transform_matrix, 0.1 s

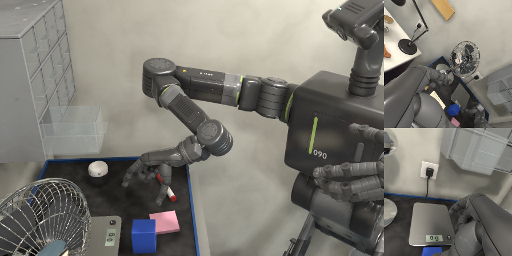R 430 -331 187, 47 -12 -87, 32 -90 29, 53, tips 15 0 124, 15 93 125, 6 44 74, -10 40 66, -21 40 59. L 381 87 458, -11 -96 -27, -95 2 30, 96, tips 15 12 123, 21 -106 124, 4 -106 125, -13 -107 122, -28 -104 102. Camera 924 237 789, -67 -56 -49, -65 76 1
right matrix: 0.821 0.316 0.475 0.430 0.415 -0.902 -0.118 -0.331 0.391 0.294 -0.872 0.187; gripper: 0.053; thumb: 0.015 0.000 0.124; index: 0.015 0.093 0.125; middle: 0.006 0.044 0.074; ring: -0.010 0.040 0.066; little: -0.021 0.040 0.059
left matrix: 0.278 -0.955 -0.108 0.381 -0.294 0.022 -0.955 0.087 0.914 0.297 -0.275 0.458; gripper: 0.096; thumb: 0.015 0.012 0.123; index: 0.021 -0.106 0.124; middle: 0.004 -0.106 0.125; ring: -0.013 -0.107 0.122; little: -0.028 -0.104 0.102

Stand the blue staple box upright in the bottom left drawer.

right matrix: 0.807 0.431 0.403 0.422 0.531 -0.828 -0.178 -0.322 0.257 0.358 -0.897 0.166; thumb: 0.015 0.001 0.124; index: 0.015 0.094 0.125; ring: -0.010 0.040 0.065; little: -0.022 0.040 0.059
left matrix: 0.277 -0.955 -0.107 0.381 -0.294 0.022 -0.956 0.087 0.915 0.297 -0.274 0.458
